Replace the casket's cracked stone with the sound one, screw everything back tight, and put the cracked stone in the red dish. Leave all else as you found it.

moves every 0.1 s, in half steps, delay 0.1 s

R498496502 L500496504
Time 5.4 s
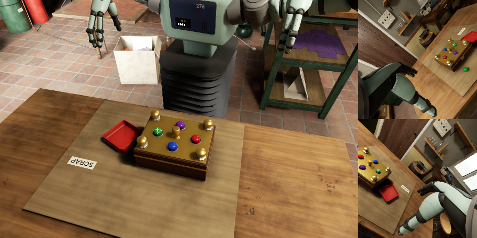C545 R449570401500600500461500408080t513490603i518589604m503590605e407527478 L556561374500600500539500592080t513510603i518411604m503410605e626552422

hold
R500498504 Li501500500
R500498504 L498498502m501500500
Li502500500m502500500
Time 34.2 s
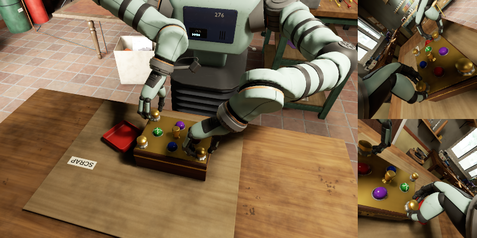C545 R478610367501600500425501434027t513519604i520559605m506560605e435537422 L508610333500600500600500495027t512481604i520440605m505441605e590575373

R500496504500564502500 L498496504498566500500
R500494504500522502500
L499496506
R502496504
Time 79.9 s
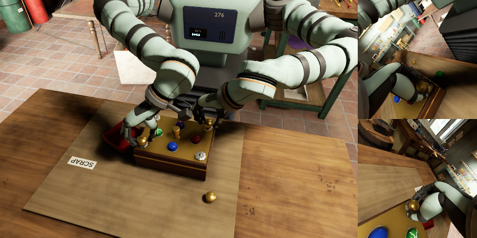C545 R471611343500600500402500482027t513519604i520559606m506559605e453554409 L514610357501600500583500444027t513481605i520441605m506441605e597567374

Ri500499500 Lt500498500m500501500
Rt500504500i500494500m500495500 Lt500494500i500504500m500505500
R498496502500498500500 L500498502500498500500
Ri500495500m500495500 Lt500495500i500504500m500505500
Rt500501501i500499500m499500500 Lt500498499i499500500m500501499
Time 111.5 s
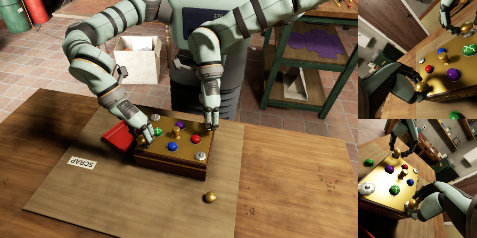C545 R471610343498600500573501432024t513522604i520559605m505559605e422580420 L514610357501600500494500600025t511480604i520442605m505442605e577532385

R504498500500608498500t500499500m500501500 L504500500500610500500i500499500
R502498500498610498500t500498500 L504500500502610500500t502501500
R500496502498610498500 L504498502502610502500
R500494502500608500500t500498500 L502496502502606502500
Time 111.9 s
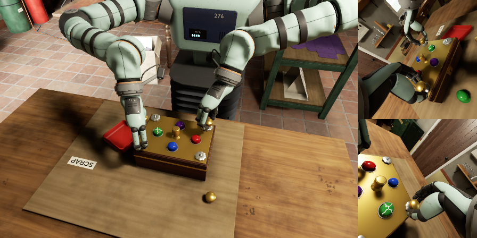C545 R471610343500600500500500400026t513521604i519559605m505559606e420571422 L514610357502600500570499572027t512481604i520441605m505441605e599544381

R502494502500608500500i501501500 L500496500500604502500e527574485
R500496500500608502500 L500498498502608502500
R500498500500610502500 L500498498502610502500
R500494502500612502500 L498496502502610502500
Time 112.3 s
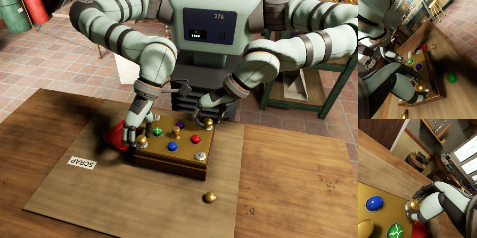C545 R471610343501600500428501431027t513519604i520560605m505560606e433562414 L515610357502600500600498499027t513481604i520441605m505441605e607558379

R500494504500600502500 L496498504500600502500
R500492504500560500500 L496496504500560502500
R500494504500520500500 L498496504500520500500
hold
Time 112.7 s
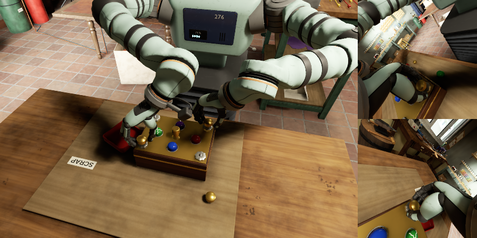C545 R471610343500600500402500482028t513519604i520560605m505560606e451555408 L514610356499600500583501445028t513481604i520441605m505441605e597568374

R501496506
hold
Rm501499500
Rt500505500i500496500m501494500 Lt500496500i500505500m500504500
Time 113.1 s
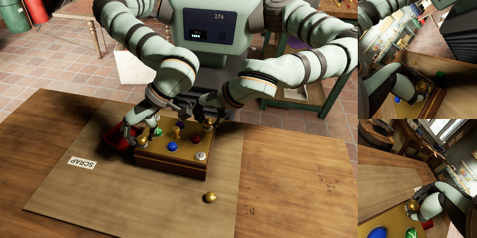C545 R471610343500600500402500482027t513519604i520560605m505560606e452555408 L514610357500600500583500444028t513481604i520441605m505441605e597568374

hold
R498498504500498500500i500496500m500494499 L498498504500498500500t500496500i500505500
Rt500499500i500496500m500500499 Lt500497500i500500499m500499500
R500498502500498500500t500504499i499499500m499497499 L500498502500498500500t500501500i500501499m500499500
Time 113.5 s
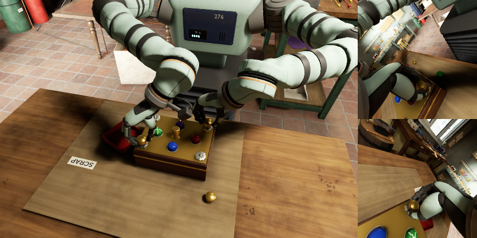C545 R471610343500600500402500481021t513522605i520556605m506556606e452555408 L514610357500600500584500445021t513478604i520444606m505444605e597568374

Rt500511497i499497499m499494498 Lt501494499i499504499m500503499
R500496504500490500500t501517495i499495498m499491497 L500496504500488500500t501488497i499508499m500506498
R500496504500474500500i499494498 L500496504500474500500t501487496m500507498
R498496504500446500500m500491497 L500496502498448498500t501488497i499508498
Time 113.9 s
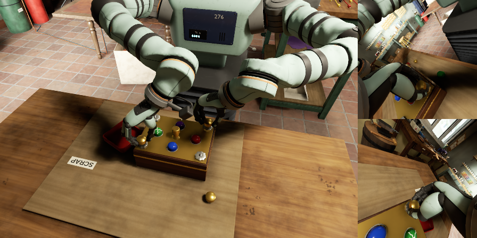C545 R471610343500600500403500475018t513524604i520555605m505555605e451555409 L514610357500600500587500451019t512476604i520445605m506444605e598567375

R498496504500414498500 L500496502498414498500t502488497i499509498m499507498e542458518
R498496504500398498500 L500496504500396500500t502487497
R498498504500394498500t500514496 L500496504500394502500t503486496i498510497
R498498502500394498500 L500496504498396502500
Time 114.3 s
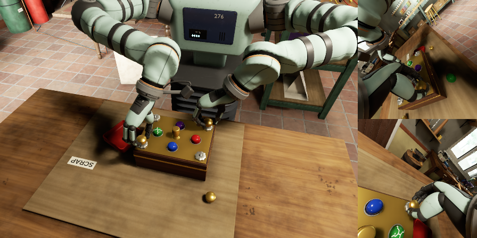C545 R471610343500600501437501422018t514524604i520555605m505555605e435561413 L514610357501600500599499513018t512476604i521445606m505446605e606559378

R498496502500396500500 L498496504498396500500
R498496502500394500500 L498496504500394500500
R498498502500392498500 L498496502498390500500
R498498502500390498500t498514496 L498496502498390500500
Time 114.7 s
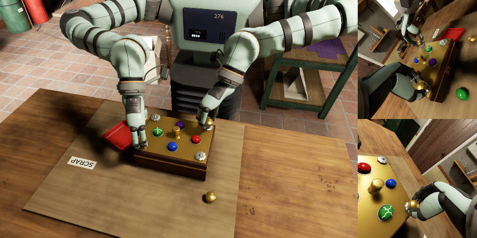C545 R471610343499600501513501401018t514524604i520555605m505554605e421571422 L514610357501600501560499580017t512476604i520445605m505446605e602546381

R498498502500390498500 L498496502498390500500
R500498502500390498500 L498496502498388498500e378442522
R500498502502390498500 L500496500498388498500
R500498502502392498500 L500496500498392498500
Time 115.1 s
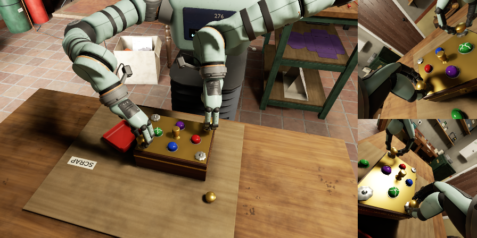C545 R471610343499600500582501442017t514525604i520555605m505555606e421579421 L514610357500600501481499598018t512476604i520446605m505446605e581534383

R502498500500396498500 L500496500498396498500
R502498500498410500500 L500496500498410498500
R504498502498450502500 L498496502498448500500
R504498504500484502500
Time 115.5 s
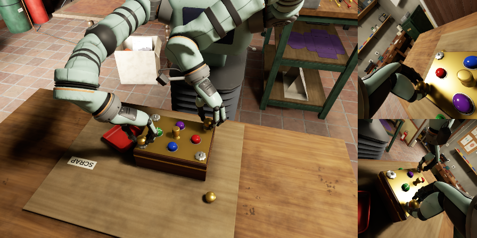C545 R471610343501600500600499509017t514525604i520556605m505555606e440577410 L514610357500600500423500563017t511476604i520446605m505446605e559529390

hold
Rt498514495i499493498 L500496502
R502498504500504502500t498509497i500496499m500495498 Lt503490498i499506499m500504499
R502498502500506502500t500502500i500499500m500499500 L500496502502504498500t501498500i500501500m500501500
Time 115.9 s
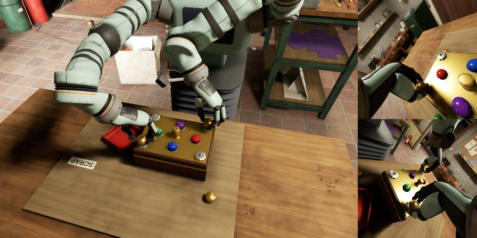C545 R471610343500600500599500511017t513524604i520555605m505555606e443576409 L514610357500600499421500561017t511476604i520446605m505446605e557529391

R502498502500512500500t500499500i500501500m500501500 L500496502502512498500t500501500i500499500m500499500
R502498504500522500500t500499500i500502500m500502500 L500498502500522500500t500502500i500499500m500499500
R500498504500538500500t500499500i500503500m500502500 L500498500500538500500t500502500i500498500m500498500
R500496502500570500500t500498500i500503500m500503500 L502498502500570500500t500502500i500498500m500498500
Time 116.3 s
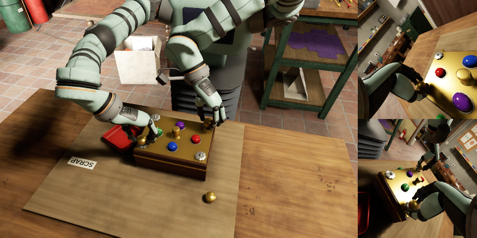C545 R471610343500600501600500498022t513522604i520557605m505556606e439577410 L514610357500600500429500571022t511478604i520444606m504444605e559529391

R500496504500598500500 L502498504500598500500t500502500i500497500m500497500
R503496506498608500500m500503500 L502496504500608502500m500498500
R504496504498610500500 L504496504500608502500
R504496502498610498500t500499500 L504498502500608500500t501501500
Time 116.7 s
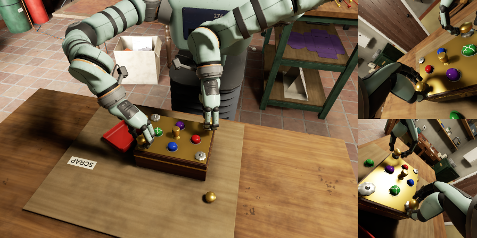C545 R471610343499600501573501432026t513520604i520559605m505559606e422579420 L513610357501600500494500600026t511480604i520441606m505441605e577532384

R504498502500608498500t500499500 L504498500502610500500m501499500
R502498502500608500500 L504498500502610502500
R502496500498610500500t500499500m500500499 L504498500502610502500
R500494500498610500500e555450464 L502498500500608502500
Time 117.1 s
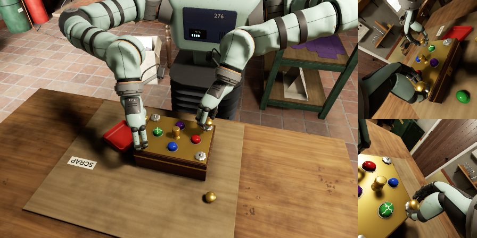C545 R471610343500600501501501400027t513520604i520559605m505560606e420570422 L514610357501600500569499572027t512481604i520441606m505441605e600544381

R500496502500608500500 L500498500500606502500e527568487
R500496502500608500500 L500498500502606500500
R500496502500610502500 L500500500502608500500
R500496502500610502500 L498498500502610502500
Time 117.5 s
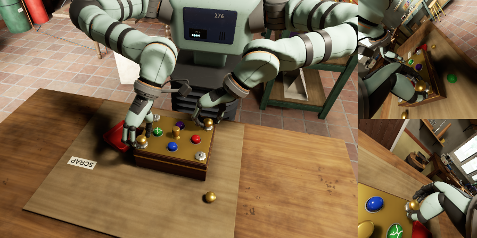C545 R471610343501600500427501431027t513519604i520559605m505560605e433560415 L515610357502600499600498500027t512481604i520441606m505440605e606557379

R500494502500600502500 L498496502502600502500
R500492504500560500500 L496496504500560502500
R503494506500520500500 L497496506500520500500
R501496506
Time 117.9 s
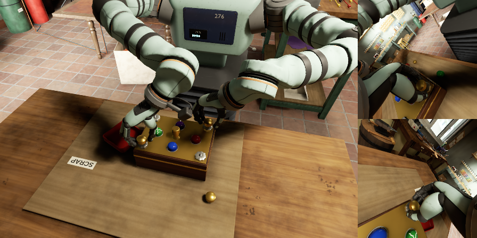C545 R471610343500600500402500482027t513519604i520559605m505560605e452554409 L514610356500600500583500445027t512481604i520441606m505440605e597567374

hold
hold
Ri500501500 Lt501499500i500502500m500501500
Rt500505500i500496500m500496500 Lt501495500i500507500m500505500
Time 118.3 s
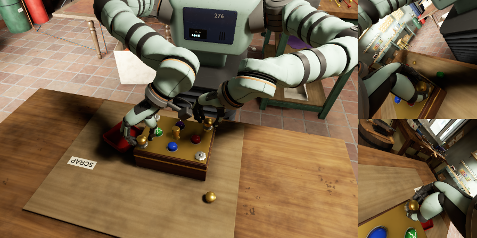C545 R471610343500600500402500482027t513519604i520559605m505560605e453554408 L514610357500600500583500445027t512481604i520441606m505440605e597567374

L500498502
R498498504500498500500m500496500 Lt500495500m500505500
Rt500504500i500496500m500496500 L500498502498498500500t500499500i499504499m500501500
R500496504500498500500t500503499i499500500m500499500 Lt500494498i499506498m500503498
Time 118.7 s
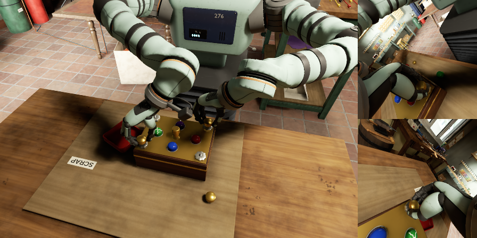C545 R471610343500600500402500481021t513523605i520556605m505557605e452554408 L514610357500600500584500445020t513477605i521445606m505444606e597567374

R500496502500496500500t500509498i499497500m500497499 L500498502500496500500t501488496i498509497m500505497
R500498502500484500500t501514495i499495498m500494497 L500498502500482500500t501484495i498511497m499507497
R498498504500466500500t501515495i499493498 L500496502500464500500i498510497
R498498504500434498500t501515495i499492498m500492497 L500496502500434500500i498511497
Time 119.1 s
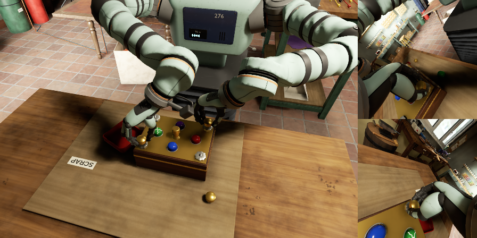C545 R472610343500600500404500472018t513525604i520555605m505556605e451554409 L514610357500600500589499454017t512476604i521446606m505445604e598567375

R498498502500406498500 L500498502500406500500t503486496
R498496502500394500500 L500498502498394500500e534438523
R498498502500392500500 L500496502498392500500
R498498502500392498500 L500496502500394502500
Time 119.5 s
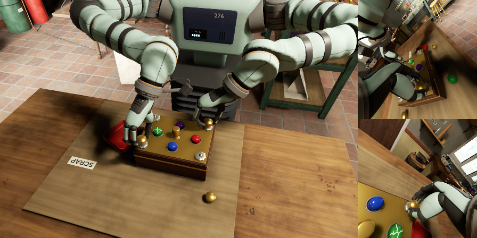C545 R472610343500600501444501417017t514525604i520554605m505556605e434560414 L514610357501600499598499521017t512476604i521446606m505446604e607558379

R498498502500394498500 L500498502500396502500
R498498502500394498500 L500498502498394500500
R498498502500392498500 L498496502498392500500e422450500
R498498500498392498500 L498498502498392500500
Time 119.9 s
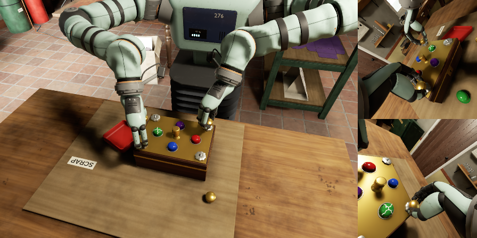C545 R471610343500600501521501402017t514525604i520554605m505555605e420570422 L514610357501600501553499585017t512476604i521446606m505446604e600545380

R498498500498392498500 L500498502498392500500
R500498500500392500500 L500496502500390500500
R500498500500396498500 L500496502500396498500
R502496500500432498500t499515496 L500494502498432498500
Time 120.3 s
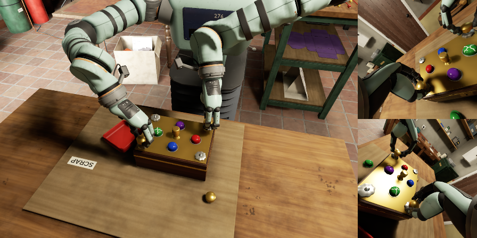C545 R471610343499600500585501447017t514525604i520554605m505555605e422578420 L514610357499600500475499597017t512476604i521446606m504446604e579534383

R502494500500474500500
R502492502 L502492502
Lt502487496i498509497m501504499
R502494502 L500494502t502490497i498508497m501503499
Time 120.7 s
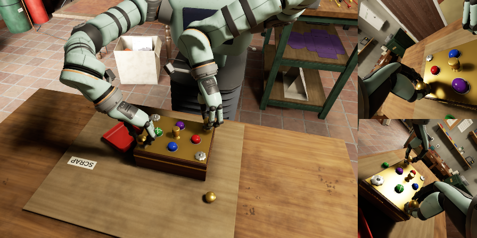C545 R471609343500600500594500466017t514525604i520554605m505555605e427579417 L514609357500600499456501590017t512476604i521447606m504446604e570531386

hold
Lm500503499
R502496502 L502498504500498500500i499507498
hold
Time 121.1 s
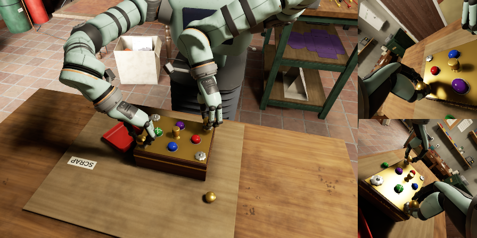C545 R471609343500600500594500466017t513525604i520554605m505555605e427579417 L514609357500600499456501590018t512477604i520447605m505446605e570530386

hold
L500496502
hold
R502496504
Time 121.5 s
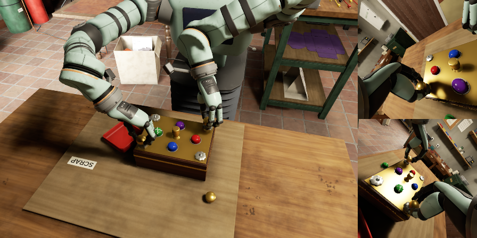C545 R471609343500600500594500466017t512525604i520554605m505556605e427579417 L514609357500600499455501589017t513476604i521447606m505446605e569530387

R504494504
hold
hold
hold
R498482498 L510482503500502500500
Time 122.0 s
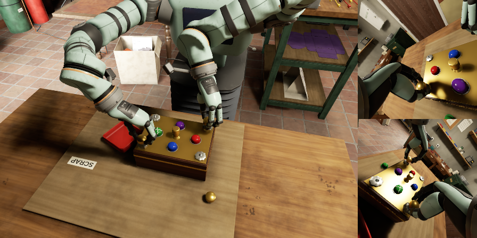C545 R471609343500600500594500466017t512525604i520554605m505556605e428578417 L514609357500600499455501589017t513476604i521447606m505446605e569530387

R491472493500504500500 L521472506500508500500
R478494478500528500500 L539494510500532500500
R464524463500552500500 L554526513500556500500t502488497i498508497
R460544458500564500500 L557542512500568500500t502487496i498509497m500504499
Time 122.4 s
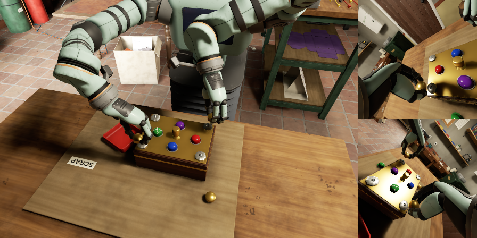C545 R468606340500600500591500458017t512525604i520554605m505556605e428577416 L518607358500600499466501594017t513476604i521447606m505446605e577529386

R462552462498566500500 L555548511502570500500t502485496i498510497m500505499
R471560473498566500500 L543556510502570500500t502484495m500505498
R480566484498562500500 L531562509500566500500e582566494
R489562493498548500500 L517562506498554500500
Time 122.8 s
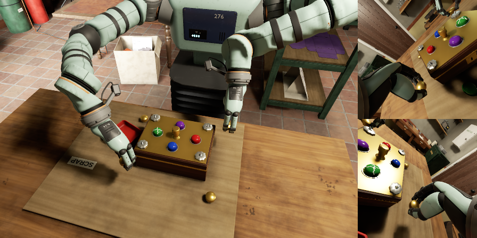C545 R461618332500600501561501420017t512525604i520554605m505556605e425581419 L529618360500600500517500598017t513476604i521447606m505446605e601542382

R496552500498532500500e498514504 L506556503500538500500
R498538502498516500500 L500542502500520500500
R500524502 L500524502
R500510504 L500510502
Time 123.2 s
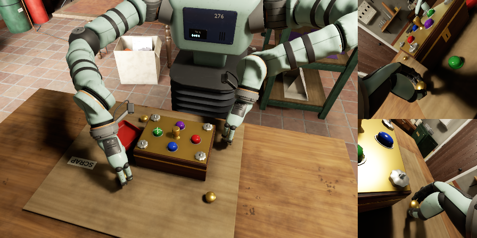C545 R459630330500600500538500408017t512525604i520554605m505556605e423584420 L531630361500600500546500589017t512476604i521447606m505446605e609552381

R500500504
hold
Rt502515495
Rt502511497i499495498m500495498 Lt502489497i498508498m500504499
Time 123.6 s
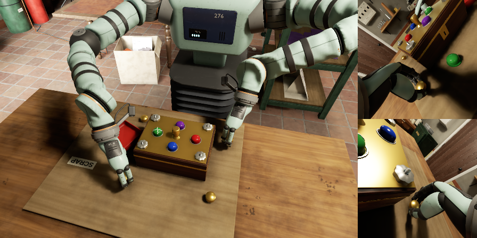C545 R459632331500600500538500408017t512525604i520554605m505556605e423585420 L531632361500600499546501589017t512476604i521447606m505446605e609553381

Rt500504499i500498499m500498499 Lt501496499i499503499m500501499
Rt500499500i500501500m500501500 Lt500501500i500499500m500499500
Ri500501500m500501500 Lt500501500i500499500m500499500
Rt500498500i500502500m500502500 Lt500502500i500498500m500498500
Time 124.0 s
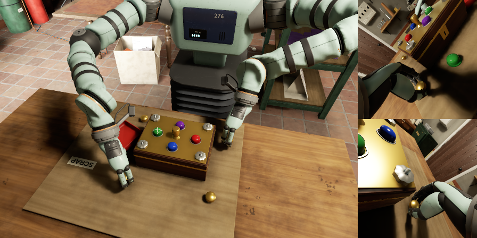C545 R459632331500600500538500408019t512524604i520555605m505557605e423585420 L531632361500600499546501589019t512477604i521446606m505445605e609553381

Rt500498500i500503500m500502500 Lt500502500i500498500m500497500
Rt500493500i500506500m500506500 Lt500505500i500493500m500494500
Rt500489500i500510500m500510500 Lt500506500i500492499m500494500
Rt500491500m500508500 Lt501504500i499494499
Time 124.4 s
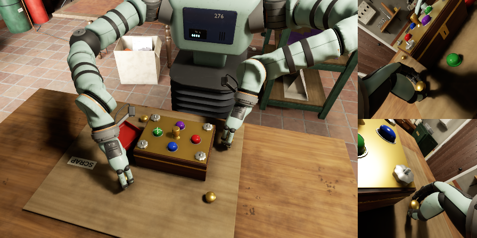C545 R459632330500600500538500408025t512521604i520558605m505559605e423585420 L531632361500600500546500589025t512480604i521443606m505442605e609553381

Rm500504500
hold
hold
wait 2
R500494504 L500494502
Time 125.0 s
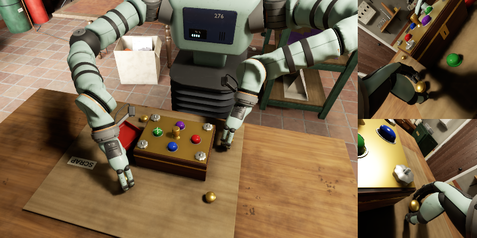C545 R459632330500600500538500408042t512512604i520567605m505567605e423585420 L531632361500600499546500589034t513484604i520437605m505437605e609553381

R500486504 L500478502
R501474506 L500458502500502500500
R498462520 L500432502500510500500
R495454535500502500500 L496410502500518500500
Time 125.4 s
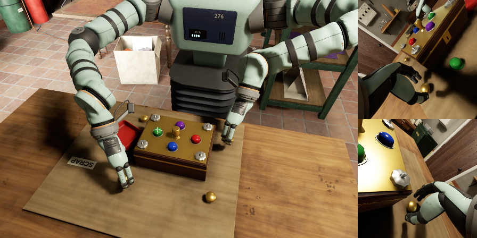C545 R459628331500600500538500408042t512512604i520567605m505567605e423584421 L531626360500600499548500588034t513484604i520437605m505437605e610550382

R493450549 L482402500500522500500
R492450559502504500500 L463408494500524500500
R490450563 L434438484502526500500e453472493
R490450563502502500500 L409468477500526500500
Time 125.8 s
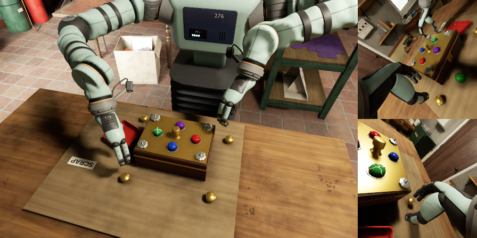C545 R458618342500600500536500407042t512512604i520567605m505567605e415578427 L526607359500600500562500579034t513484604i520437605m505437605e612541387

R488454559500502500500 L399482472500524500500
R490456557500504498500 L399488472500524500500
R493460551 L407492477498522500500
R496466545502502500500 L422494482498518502500
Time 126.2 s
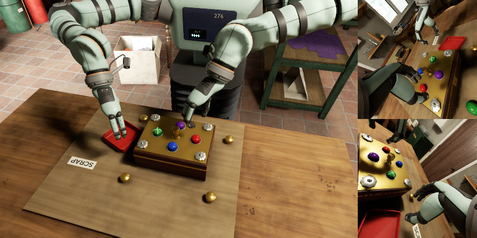C545 R455609354500600499534499406042t512512604i520567605m505567605e407571437 L504603353501600500575499566034t513484604i520437605m505437605e595540381

R499474532 L446502487500512502500
R500480522 L469510491498506502500
R501488512 L485508495
R503492506 L496504500
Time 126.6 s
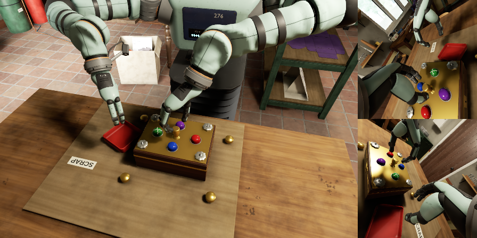C545 R454604361500600500533500406042t512512604i520567605m505567605e404567442 L493604350500600500580500559034t513484604i520437605m505437605e584544378

L500500502500500500500
hold
hold
hold
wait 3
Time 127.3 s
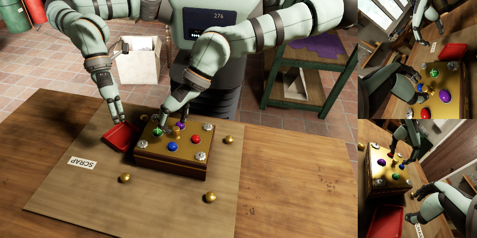C545 R454604361500600500533500406042t512512604i520567605m505567605e403567443 L492604350500600500580500559034t513484604i520437605m505437605e583545378

L504496504
hold
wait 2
L504506504t500497500i500504500m500503500
L505514506t500496500i500501500m500501500
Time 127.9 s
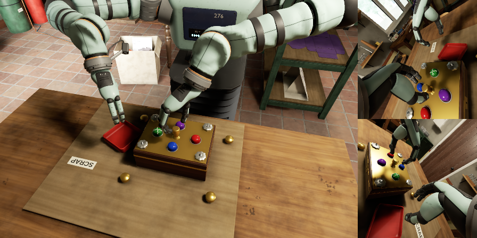C545 R454604361500600500533500406042t512512604i520567605m505567605e403567443 L493604350500600500580500560034t513484604i520437605m505437605e583545378

L504518504t500498500
L502518502t500499500i500500501m501500500
L502514502t500493499i500504500m500504500
L502508502t500501500i500501500m500500501
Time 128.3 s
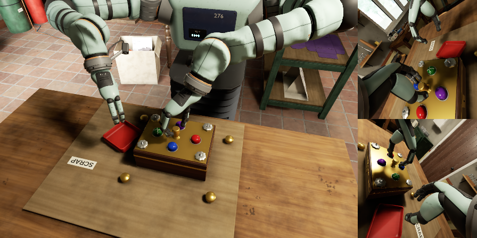C545 R454604361500600500533500406042t512512604i520567605m505567605e403567443 L493608350500600500580500559030t513481604i520438605m505439605e583546377

Lt500494499i500503499m500503499
Lt500503501i500501500m500500501
Li500501500
Lm500500501
Lt500495501i498504501m498506500
